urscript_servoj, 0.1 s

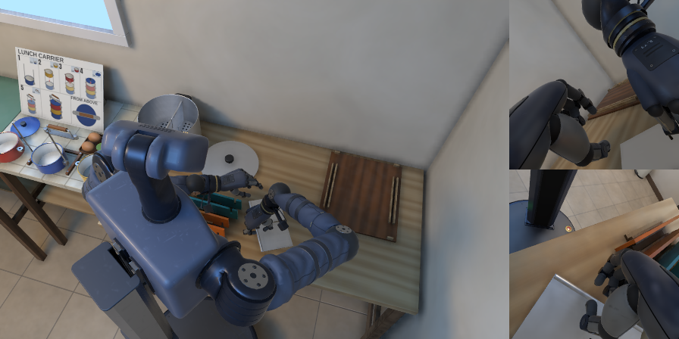R joints 65 11 -108 81 -85 59 98, 378 20 49, 18 -10 -98, -83 52 -21, 12, tips 18 28 106, 17 66 107, 7 43 74, -10 40 66, -21 39 60. L joints -12 36 -27 110 16 -4 10, 451 126 124, 54 -36 -76, -64 41 -65, 27, tips 15 -18 124, 15 -76 126, 6 -43 74, -10 -40 66, -22 -39 59. Torso joints 878. Base. Camera -120 -427 1325, 43 41 -80, 71 -71 1
servoj([1.1427, 0.1980, -1.8836, 1.4170, -1.4822, 1.0242, 1.7040]) # right
rq_move(223) # right
set_thumb([0.018, 0.028, 0.106]) # right
set_index([0.017, 0.066, 0.107]) # right
set_middle([0.007, 0.043, 0.074]) # right
set_ring([-0.010, 0.040, 0.066]) # right
set_little([-0.021, 0.039, 0.060]) # right
servoj([-0.2167, 0.6299, -0.4693, 1.9227, 0.2746, -0.0633, 0.1689]) # left
rq_move(184) # left
set_thumb([0.015, -0.018, 0.124]) # left
set_index([0.015, -0.076, 0.126]) # left
set_middle([0.006, -0.043, 0.074]) # left
set_ring([-0.010, -0.040, 0.066]) # left
set_little([-0.022, -0.039, 0.059]) # left
set_torso([0.878])
set_base([0.000, 0.000, 0.0000])

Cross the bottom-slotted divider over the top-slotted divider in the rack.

servoj([1.1419, 0.1979, -1.8837, 1.4155, -1.4825, 1.0235, 1.7025]) # right
set_thumb([0.017, 0.027, 0.107]) # right
set_index([0.018, 0.066, 0.108]) # right
set_middle([0.007, 0.043, 0.073]) # right
set_little([-0.021, 0.039, 0.059]) # right
servoj([-0.2296, 0.6193, -0.4647, 1.9173, 0.2685, -0.0425, 0.1635]) # left
set_middle([0.006, -0.044, 0.073]) # left
set_ring([-0.010, -0.040, 0.065]) # left
set_little([-0.021, -0.039, 0.059]) # left
set_base([0.000, 0.000, 0.0005])
